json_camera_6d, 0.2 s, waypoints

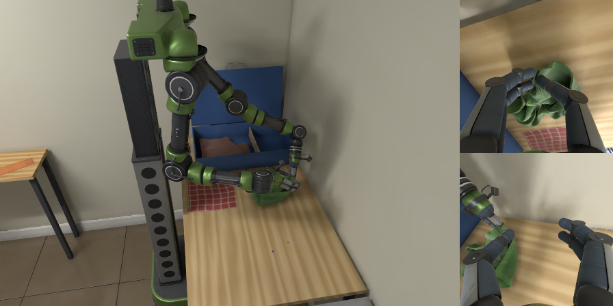R 272 120 1429, 79 19 58, 41 53 -74, 71, tips 0 -45 146, 12 43 147, -12 44 146. L 331 120 1695, 1 81 59, -19 58 -79, 0, tips 0 8 142, 12 -9 145, -12 -10 145. Base. Camera 1963, -1 -81 -59
{"right": {"position": [0.272, 0.120, 1.429], "rotation": [0.449, -0.825, -0.343, 0.409, 0.531, -0.742], "gripper": 0.071, "thumb": [0.000, -0.045, 0.146], "index": [0.012, 0.043, 0.147], "middle": [-0.012, 0.044, 0.146]}, "left": {"position": [0.331, 0.120, 1.695], "rotation": [0.983, 0.098, -0.157, -0.185, 0.582, -0.792], "gripper": 0.000, "thumb": [0.000, 0.008, 0.142], "index": [0.012, -0.009, 0.145], "middle": [-0.012, -0.010, 0.145]}, "base": [0.000, 0.000, 0.000]}

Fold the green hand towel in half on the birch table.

{"right": {"position": [0.272, 0.096, 1.411], "rotation": [0.452, -0.823, -0.343, 0.410, 0.533, -0.740], "gripper": 0.071, "thumb": [0.000, -0.044, 0.146], "index": [0.012, 0.044, 0.147], "middle": [-0.012, 0.044, 0.146]}, "left": {"position": [0.330, 0.095, 1.677], "rotation": [0.983, 0.099, -0.157, -0.185, 0.582, -0.792], "gripper": 0.000, "thumb": [0.000, -0.010, 0.133], "index": [0.012, 0.007, 0.138], "middle": [-0.012, 0.006, 0.138]}, "base": [0.000, 0.001, 0.000]}
